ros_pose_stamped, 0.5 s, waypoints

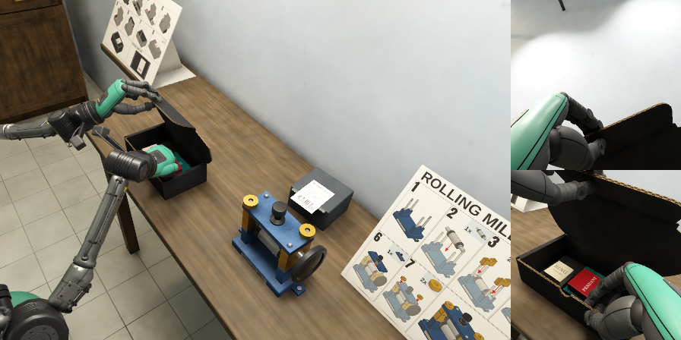R 599 -101 883, -1 43 -90, 97 22 9, 0, tips 16 39 124, 24 54 126, 7 50 123, -10 43 56, -22 42 51. L 666 -24 1024, 89 -34 -29, -31 0 -95, 0, tips 16 -42 122, 23 -55 126, 7 -53 126, -10 -43 56, -22 -42 51. Base. Camera 334 -767 1559, 49 53 -69, 78 -63 7
right_pose: {position: {x: 0.5993, y: -0.1010, z: 0.8831}, orientation: {x: -0.602, y: -0.768, z: -0.169, w: 0.138}}
right_gripper: {position: 0.0000}
right_thumb: {thumb_x: 0.0161, thumb_y: 0.0394, thumb_z: 0.1238}
right_index: {index_x: 0.0242, index_y: 0.0542, index_z: 0.1258}
right_middle: {middle_x: 0.0069, middle_y: 0.0505, middle_z: 0.1234}
right_ring: {ring_x: -0.0099, ring_y: 0.0426, ring_z: 0.0560}
right_little: {little_x: -0.0220, little_y: 0.0422, little_z: 0.0507}
left_pose: {position: {x: 0.6662, y: -0.0237, z: 1.0244}, orientation: {x: -0.491, y: 0.636, z: -0.509, w: 0.310}}
left_gripper: {position: 0.0000}
left_thumb: {thumb_x: 0.0157, thumb_y: -0.0420, thumb_z: 0.1223}
left_index: {index_x: 0.0231, index_y: -0.0546, index_z: 0.1261}
left_middle: {middle_x: 0.0065, middle_y: -0.0533, middle_z: 0.1260}
left_ring: {ring_x: -0.0103, ring_y: -0.0430, ring_z: 0.0556}
left_little: {little_x: -0.0219, little_y: -0.0416, little_z: 0.0507}
base: {forward: 0.0000, left: 0.0000, turn_left: 0.000}

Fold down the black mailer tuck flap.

right_pose: {position: {x: 0.5999, y: -0.1009, z: 0.8826}, orientation: {x: -0.602, y: -0.768, z: -0.168, w: 0.139}}
right_thumb: {thumb_x: 0.0161, thumb_y: 0.0574, thumb_z: 0.1168}
right_index: {index_x: 0.0210, index_y: 0.0416, index_z: 0.1206}
right_middle: {middle_x: 0.0059, middle_y: 0.0444, middle_z: 0.1203}
right_ring: {ring_x: -0.0100, ring_y: 0.0426, ring_z: 0.0560}
right_little: {little_x: -0.0216, little_y: 0.0422, little_z: 0.0506}
left_pose: {position: {x: 0.6731, y: -0.0238, z: 0.9905}, orientation: {x: -0.459, y: 0.623, z: -0.535, w: 0.339}}
left_thumb: {thumb_x: 0.0174, thumb_y: -0.0569, thumb_z: 0.1164}
left_index: {index_x: 0.0207, index_y: -0.0408, index_z: 0.1205}
left_middle: {middle_x: 0.0053, middle_y: -0.0403, middle_z: 0.1190}
left_ring: {ring_x: -0.0106, ring_y: -0.0425, ring_z: 0.0559}
left_little: {little_x: -0.0215, little_y: -0.0416, little_z: 0.0508}
base: {forward: -0.0002, left: -0.0002, turn_left: 0.000}
